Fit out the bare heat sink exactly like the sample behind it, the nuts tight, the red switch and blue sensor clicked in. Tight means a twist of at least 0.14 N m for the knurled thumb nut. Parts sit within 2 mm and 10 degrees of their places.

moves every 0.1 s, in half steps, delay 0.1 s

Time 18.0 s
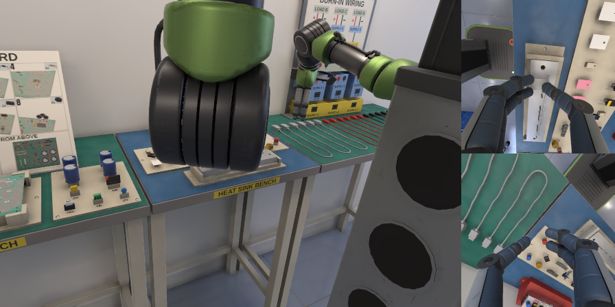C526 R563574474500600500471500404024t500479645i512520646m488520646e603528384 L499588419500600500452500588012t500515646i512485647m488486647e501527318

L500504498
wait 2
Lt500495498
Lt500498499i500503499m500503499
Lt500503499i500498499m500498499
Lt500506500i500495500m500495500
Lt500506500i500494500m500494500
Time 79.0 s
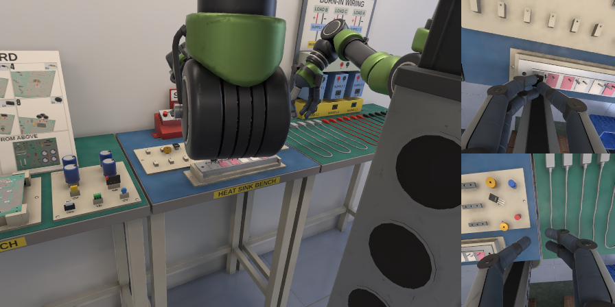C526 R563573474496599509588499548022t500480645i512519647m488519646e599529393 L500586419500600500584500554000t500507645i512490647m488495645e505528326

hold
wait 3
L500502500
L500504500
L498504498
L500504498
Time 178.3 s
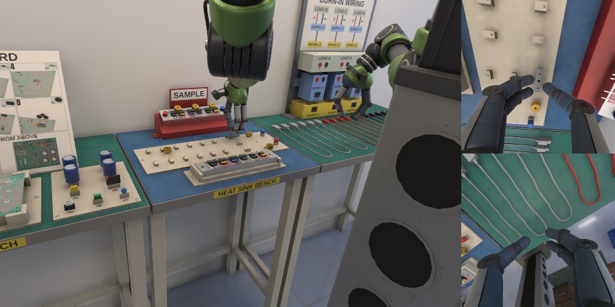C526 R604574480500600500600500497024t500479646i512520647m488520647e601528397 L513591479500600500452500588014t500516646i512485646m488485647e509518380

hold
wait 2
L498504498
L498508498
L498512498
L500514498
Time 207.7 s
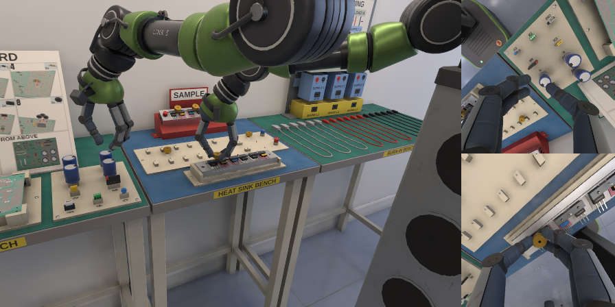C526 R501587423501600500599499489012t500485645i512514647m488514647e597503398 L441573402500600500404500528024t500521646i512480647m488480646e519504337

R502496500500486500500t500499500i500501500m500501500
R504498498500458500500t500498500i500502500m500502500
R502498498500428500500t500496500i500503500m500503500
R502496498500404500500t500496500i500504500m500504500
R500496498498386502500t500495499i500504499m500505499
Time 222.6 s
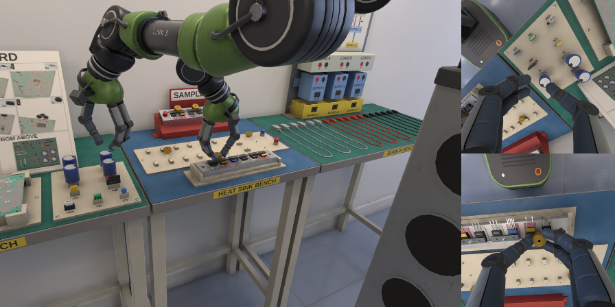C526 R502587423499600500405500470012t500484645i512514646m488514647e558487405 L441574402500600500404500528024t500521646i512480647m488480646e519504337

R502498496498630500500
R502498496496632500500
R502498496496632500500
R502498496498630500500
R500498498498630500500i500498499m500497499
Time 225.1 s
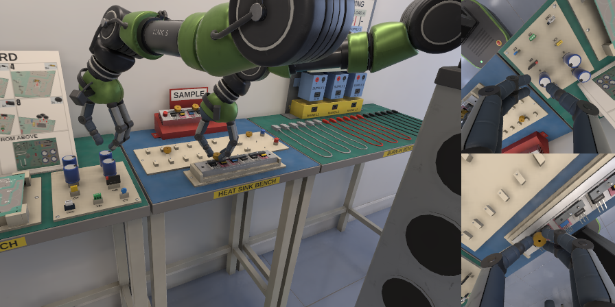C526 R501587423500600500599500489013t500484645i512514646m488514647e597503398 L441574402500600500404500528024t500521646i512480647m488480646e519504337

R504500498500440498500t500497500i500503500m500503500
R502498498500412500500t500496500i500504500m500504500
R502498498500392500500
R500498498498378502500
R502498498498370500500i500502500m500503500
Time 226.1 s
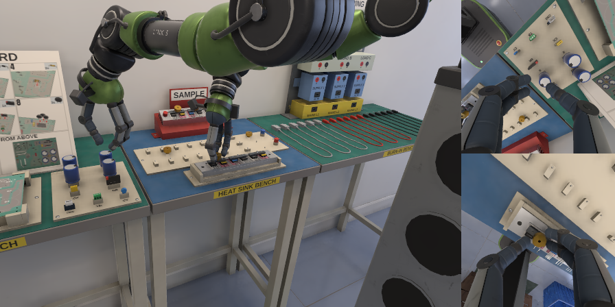C526 R501587422499600501514499599024t500479645i512519647m488520647e575496409 L441574402500600500404500528024t500521646i512480647m488480646e519504337

R506496499500368498500
R506498499502368498500
R506498501502366498500
R506498501502366498500
R506496501502366498500
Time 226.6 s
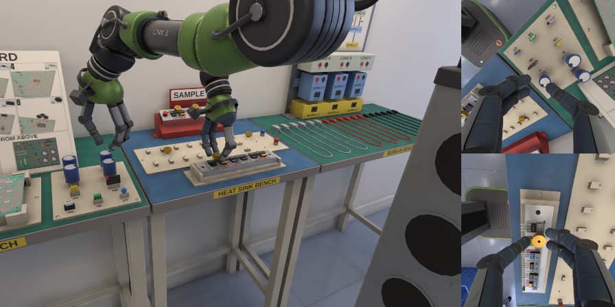C526 R502587423498600500425499566024t500479645i512520647m488520647e559486411 L441574402500600500404500528024t500521646i512480647m488480646e519504337

R504496502502368498500
R502496502502368498500
R502498502502368500500
R504500502502366500500
R502498502502366500500
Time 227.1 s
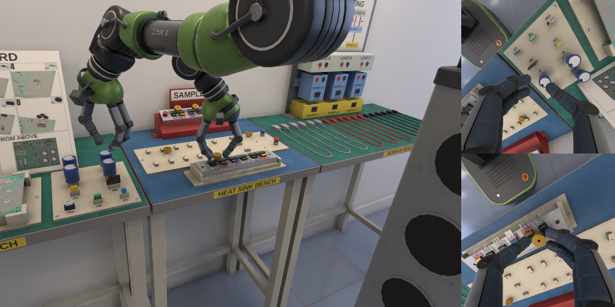C526 R502587423499600498404499472024t500479645i512520647m488520647e559488404 L441574402500600500404500528024t500521646i512480647m488480646e520504337

R502498502502368502500
R500498502502368502500
R502500502502368502500
R500498500502366502500
R500498500502366502500
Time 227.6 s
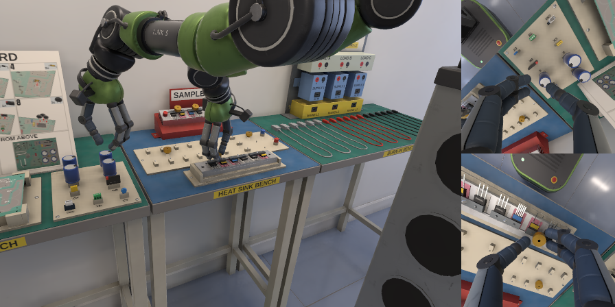C526 R502587423501600498471499404024t500479645i512520647m488520647e577497398 L441574402500600500404500528024t500521646i512480647m488480646e519504337

R500498500502366504500
R500500500500368504500
R500500498500370504500
R500498498498378504500
R500498498498390504500
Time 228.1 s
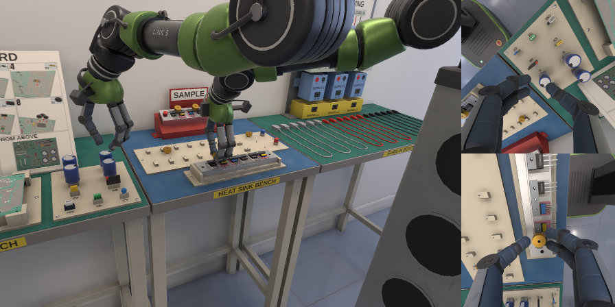C526 R501587423503600500564498423024t500479645i512520647m488520647e593502397 L441574402500600500404500528024t500521646i512480647m488480646e519504337

R498496500498410504500
R500498500500444504500
hold
R502498500
hold
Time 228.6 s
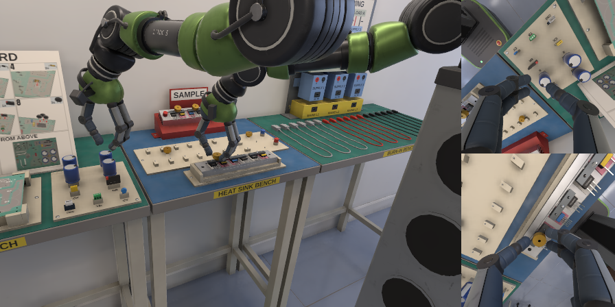C526 R501587423501600500593499463024t500479645i512520647m488520647e597503398 L441574402500600500404500528024t500521646i512480647m488480646e519504337

hold
Rt500504500i500495500m500494499
hold
Rt500504500i500495500m500494500
Rt500504500i500495500m500495500
Rt500502500i500495500m500501500
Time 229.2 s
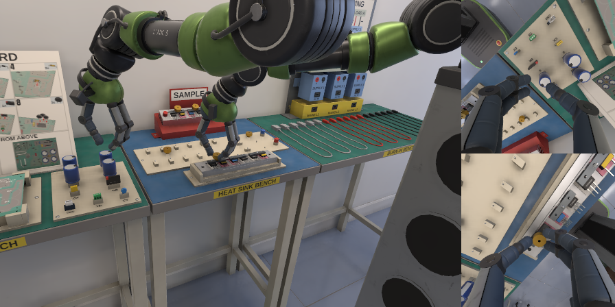C526 R501587423501600500593499463015t500483646i512514647m488516647e597503398 L441574402500600500404500528024t500521646i512480647m488480646e519504337

Ri500498499m500498499
Rt500504498i500497498m500496498
Rt500502499i500499499m500496499
R502500500500506502500t500503499i500497499m500496499
R502500500500524502500
R502500500500550500500
R502500500500578500500
R502500500500600500500
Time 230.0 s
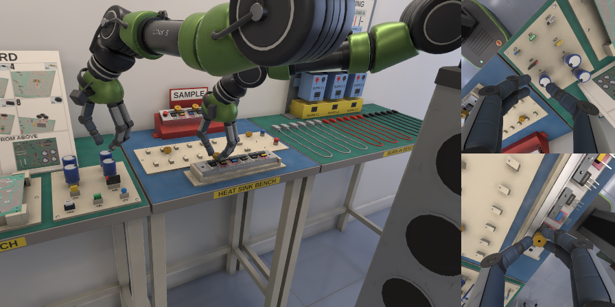C526 R501587423501600500585499447014t500483645i512514646m488515647e595503397 L441573402500600500404500528024t500521646i512480647m488480646e519504337

R502498500502614500500t500504499m500496499
R502498500502624500500
R502498502502628500500
R502498500502630500500
R504498500500630500500
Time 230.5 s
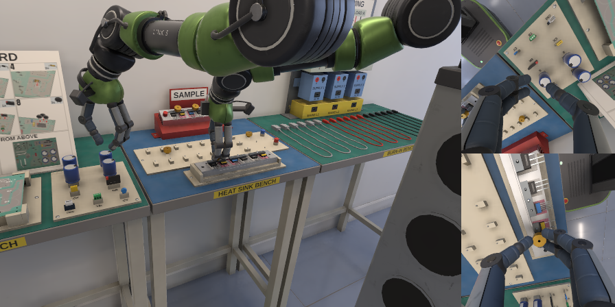C526 R501587423500600499514499401014t500484645i512514646m488515647e582500397 L441574402500600500404500528024t500521646i512480647m488480646e519504337

R504498500500630498500
R504500500500630498500
R504498498500630498500
R504498498500632498500
R504498498498632498500
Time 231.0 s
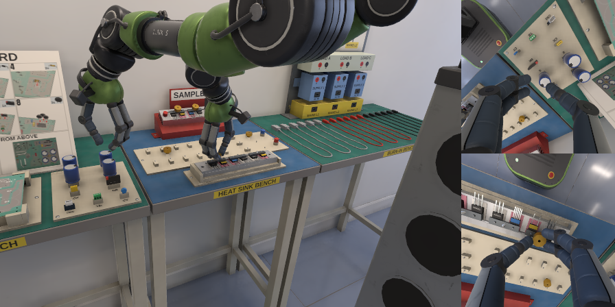C526 R502587423499600500426499432014t500484645i512514647m488515647e564491401 L441574402500600500404500528024t500521646i512480647m488480646e519504337

R504498498498630498500
R504498498498630500500
R504498498498630500500
R504498498498632500500
R504498498496632500500
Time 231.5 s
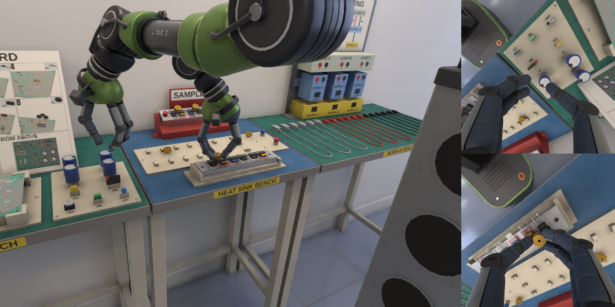C526 R502587423499600501403499523014t500484645i512514647m488515647e556484409 L441574402500600500404500528024t500521646i512480647m488480646e519504337

R502500498496632500500
R502500498496630502500
R502500496498630502500
R502498496498630502500
R502498498498632502500
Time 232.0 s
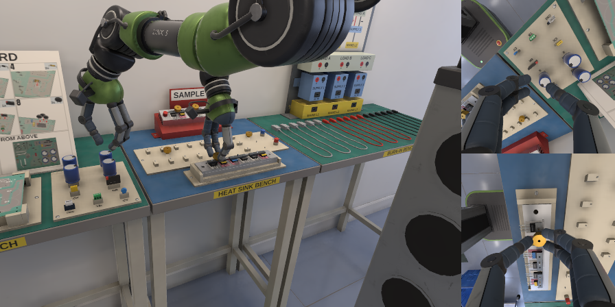C526 R502587423500600502464499593014t500484645i512514647m488515647e569492411 L441574402500600500404500528024t500521646i512480647m488480646e519504337

R500500498498632504500
R500500498498632504500
R500500498498632504500
R500498500498632504500
R500498500500630504500
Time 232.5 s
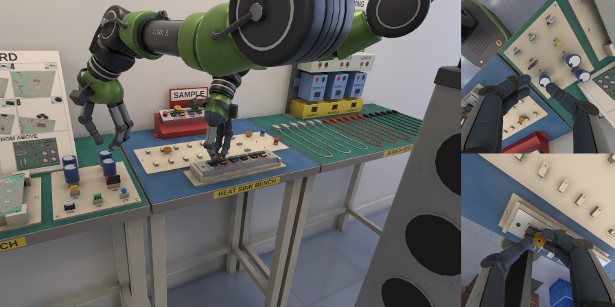C526 R501587423502600501558498582014t500484645i512514647m488515647e586500405 L441574402500600500404500528024t500521646i512480647m488480646e519504337

R500498500500628504500
R502500500500620504500
R502500500500610504500
R500498498500588504500
R500498498500554504500
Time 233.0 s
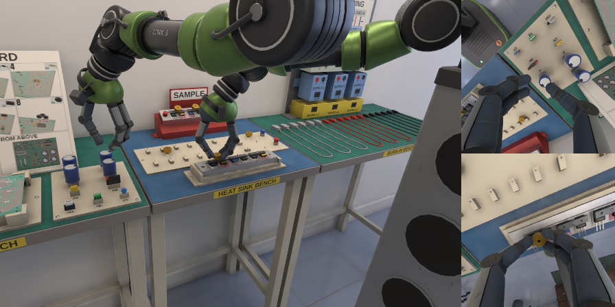C526 R501587423502600500600498506014t500483645i512514646m488514647e596503399 L441574402500600500404500528024t500521646i512480647m488480646e519504337

hold
R500498498502508502500
hold
hold
hold
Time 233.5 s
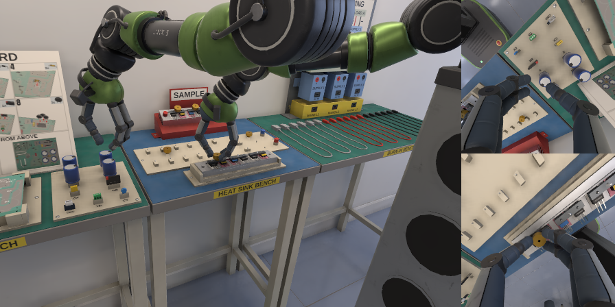C526 R501587423501600500599499489014t500483645i512514647m488515647e597503398 L441574402500600500404500528024t500521646i512480647m488480646e519504337

R502498498500496500500t500503499i500498499m500498499
R502498500500486500500t500501500i500499500m500499500
R502500498500458500500t500499500i500501500m500501500
R502500498500430500500t500497500i500503500m500503500
R502500498498408500500t500496500i500504500m500504500
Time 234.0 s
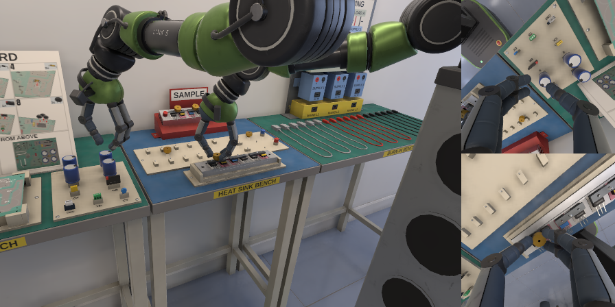C526 R501587423501600501600499503016t500483646i512515647m488515647e596503399 L441573402500600500404500528024t500521646i512480647m488480646e519504337

R502498498498394502500t500496500i500504500m500504500
R502498498498386502500t500498500i500503500m500503500
R502496498498382502500i500502500
R502498498498382500500
R502498498500382500500
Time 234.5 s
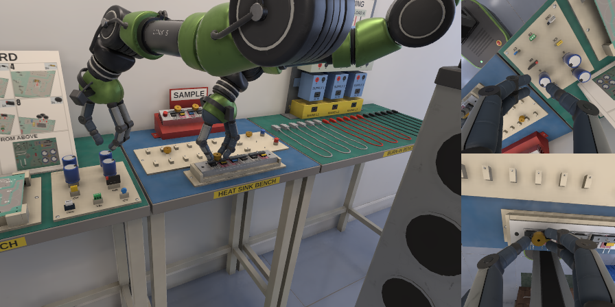C526 R501587423500600501567499574024t500479646i512519647m488520647e586500405 L441574402500600500404500528024t500521646i512480647m488480646e519504337

R502498500500382500500
R504498500500382500500
R504498500500382498500
R506498499500384498500
R504496500500408498500
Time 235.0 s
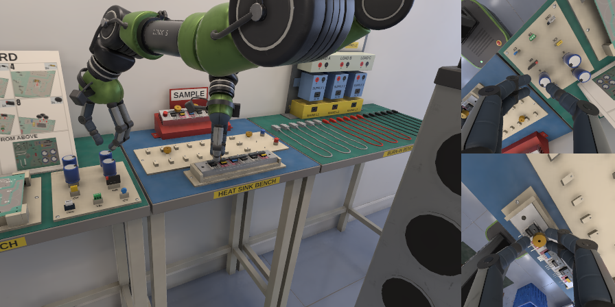C526 R501587422499600501485499599024t500479646i512520647m488520647e570493411 L441574402500600500404500528024t500521646i512480647m488480646e519504337

R504496500500446498500
R504498500500478498500
hold
hold
Rt500501500i500499500m500499500
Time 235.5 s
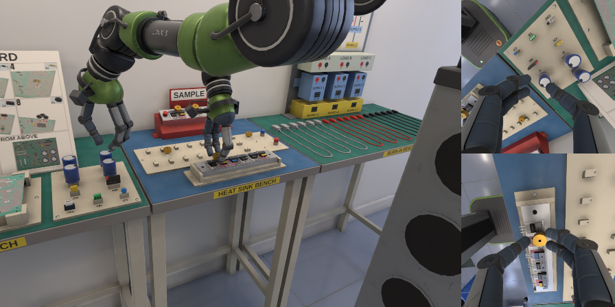C526 R502587422500600500454500589024t500479646i512520647m488520647e565490412 L441574402500600500404500528024t500521646i512480647m488480646e520504337

Rt500505500i500495500m500494500
hold
Rt500505500i500494500m500494500
Rt500505500i500494500m500499500
Rt500501499i500499499m500498499
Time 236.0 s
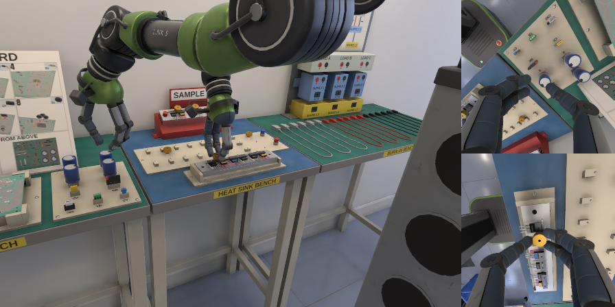C526 R502587423500600500454500589015t500484646i512515648m488516647e565490412 L441574402500600500404500528024t500521646i512480647m488480646e519504337

Rt500504498i500497498m500495498
Rm500495498
Ri500497499m500496499
R502498500500512500500t500503499
R502498498500532500500
R502498500500562500500
R500498500500594502500
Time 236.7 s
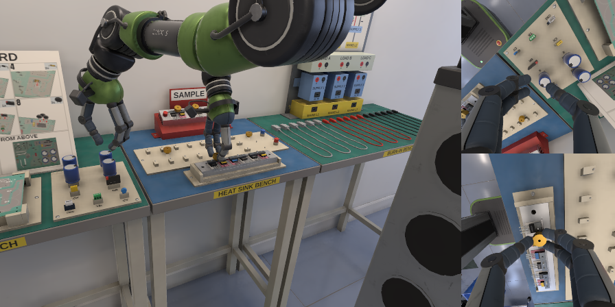C526 R502587422500600500464500593014t500484645i512515647m488515647e568492411 L441574402500600500404500528024t500521646i512480647m488480646e519504337

R500498500500618502500
R500498498500630502500
R500498498500632500500
R502498500500632500500t500503499
R502498500500632502500t500504499i500498499m500496498
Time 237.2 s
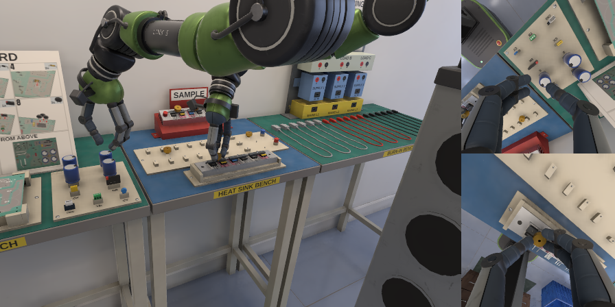C526 R501587423501600501549499587013t500484645i512514646m488514647e585500405 L441573402500600500404500528024t500521646i512480647m488480646e519504337

R502498500500632502500
R502498500502626502500
R502498502502614502500m500497499
R500498500502600504500
R500498500502570504500
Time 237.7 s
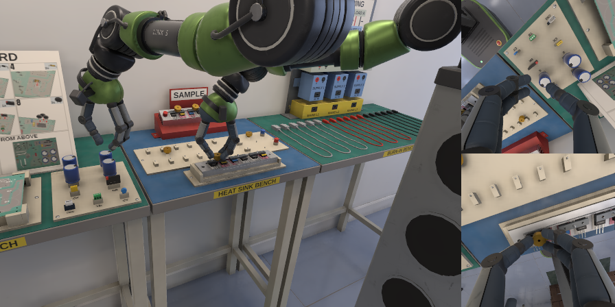C526 R501587423502600499599498512012t500484645i512514646m488514646e596503399 L441574402500600500404500528024t500521646i512480647m488480646e519504337

hold
hold
Rt500502499m500498499
hold
hold
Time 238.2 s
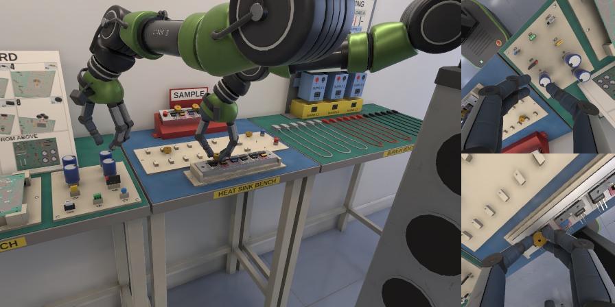C526 R501587423500600500599500489013t500485645i512514646m488514646e597503398 L441574402500600500404500528024t500521646i512480647m488480646e519504337

R502498500500496500500t500501500i500499500m500499500
R502500500500488500500t500499500i500501500m500501500
R502500500500462500500t500498500i500502500m500502500
R504500498500434500500t500497500i500504500m500503500
R504500498500408500500t500496500i500504500m500504500
R502498498500388500500
